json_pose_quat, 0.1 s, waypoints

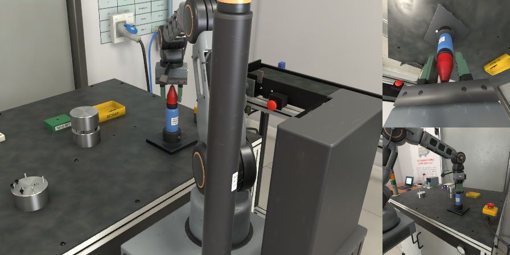R 452 -238 164, 1 -1 -100, 73 68 0, 39. Base. Camera -399 625 660, 59 -67 -44, -74 -67 3
{"arm": {"position": [0.452, -0.238, 0.164], "rotation": [0.007, 0.397, 0.918, -0.005], "gripper": 0.039}, "base": [0.000, 0.000, 0.000]}

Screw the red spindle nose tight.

{"arm": {"rotation": [0.008, 0.378, 0.926, -0.004], "gripper": 0.000}, "base": [0.000, 0.000, -0.001]}
